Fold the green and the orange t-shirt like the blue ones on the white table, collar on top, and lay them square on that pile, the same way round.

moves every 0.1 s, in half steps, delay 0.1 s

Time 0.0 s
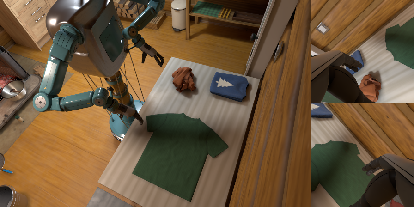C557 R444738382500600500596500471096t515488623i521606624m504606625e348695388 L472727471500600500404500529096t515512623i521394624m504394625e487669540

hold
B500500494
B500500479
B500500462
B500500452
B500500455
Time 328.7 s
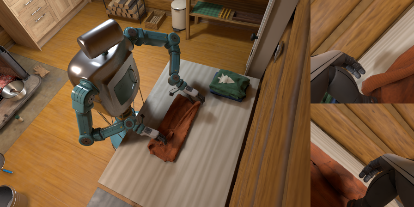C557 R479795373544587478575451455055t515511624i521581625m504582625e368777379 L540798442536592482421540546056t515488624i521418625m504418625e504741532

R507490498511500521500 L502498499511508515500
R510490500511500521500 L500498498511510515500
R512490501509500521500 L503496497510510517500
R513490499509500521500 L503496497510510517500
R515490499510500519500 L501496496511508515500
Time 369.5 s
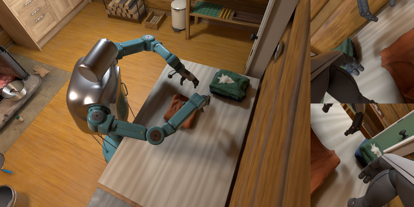C557 R548778419515599492547500588048t515515624i521578625m504578625e475741358 L528785469500600500404500529074t515498624i521408626m504409625e463743536

R494504517501492504500 L477498486500476500500t500489500i500510500m500511500
R491506520503490505500 L474498481500470500500t500496500i500504500m500505500e512500482
R491508520503488505500 L472498479500466500500t500497500i500504500m500503500
R491512520503488505500 L472496479502466500500t500499500
R489510522503488505500 L472500479502466500500t501487499i500509499m500505499
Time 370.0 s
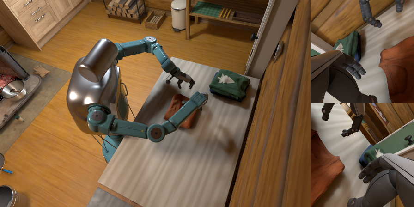C557 R546779424511599495539500592048t515515624i521578625m504578625e476741362 L521784464500600500400500504050t515486624i521420626m504421625e465744533

R487512521501490506500 L474500479500466500500t500498500i500502500m500501500
R486512523501490506500 L476500480500466500500
R488512524503488505500 L476500480500466500500
R486514523503488505500 L476502480502466500500
R484514525501488506500 L477504478502468500500
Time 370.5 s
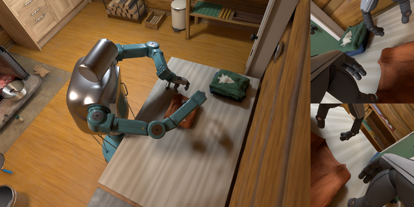C557 R542783430507600498529500596048t515515624i521578625m504578625e477742367 L514784459500600500404500473045t515483624i521423626m504423625e469747523

R481514526501488506500 L477508476500468500500e515500456
R479514528501488504500 L477514476500468500500e514490458
R480518524501488504500 L478516478500470500500e514488460
R485520519502488507500 L485518484500470500500e512490466
R491526512502488507500 L492520492500472500500e513484472
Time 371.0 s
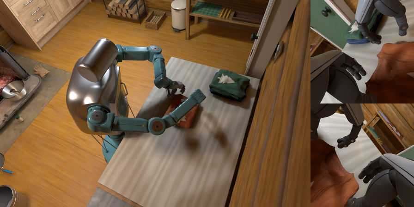C557 R537787437502600499518501598048t515515624i521578625m504578625e476743372 L509787453500600500416500446046t515484624i521423626m504423625e473747511

R497530505 L497526495500482500500e510482486
R500536500 L499534498e505486495
R500540500 L498540500e502490500
R500540500 L500540502e502490500
R500534500 L500534502e502494499
